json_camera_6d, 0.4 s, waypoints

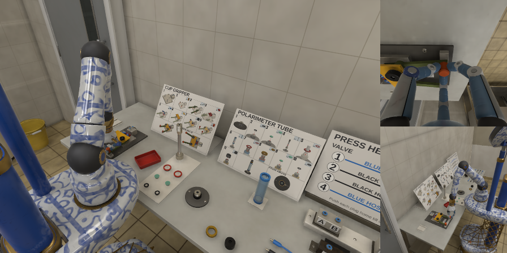R -437 121 1186, -19 71 67, -91 13 -40, 15, tips 0 -15 145, 14 8 145, -14 7 145. Base. Camera 1631, 2 -82 -57
{"arm": {"position": [-0.437, 0.121, 1.186], "rotation": [0.372, 0.688, -0.623, -0.908, 0.131, -0.397], "gripper": 0.015, "thumb": [0.000, -0.015, 0.145], "index": [0.014, 0.008, 0.145], "middle": [-0.014, 0.007, 0.145]}, "base": [0.000, 0.000, 0.000]}

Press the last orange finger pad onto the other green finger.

{"arm": {"position": [-0.437, 0.130, 1.192], "rotation": [0.372, 0.688, -0.624, -0.908, 0.131, -0.397], "gripper": 0.000, "thumb": [0.001, 0.006, 0.133], "index": [-0.012, -0.008, 0.125], "middle": [0.010, -0.006, 0.130]}, "base": [0.000, 0.000, 0.000]}
